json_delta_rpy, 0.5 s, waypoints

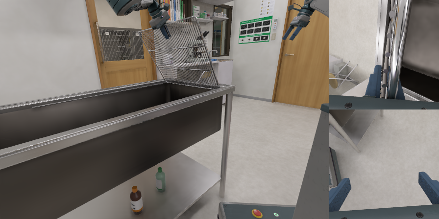R 720 -251 927, 15 41 -90, 98 -18 8, 110. L 572 491 972, 42 -38 -83, -58 59 -56, 8. Camera -456 402 867, 94 12 -32, 11 -99 -6

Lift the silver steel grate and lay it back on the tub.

{"right": {"position": {"x": 0.1, "y": -0.2, "z": 0.4}, "rotation": {"roll": 0.0, "pitch": -0.1, "yaw": -0.1}}, "left": {"position": {"x": -108.5, "y": 106.6, "z": -133.4}, "rotation": {"roll": -22.1, "pitch": -20.8, "yaw": 4.8}, "grip": 0.04}}
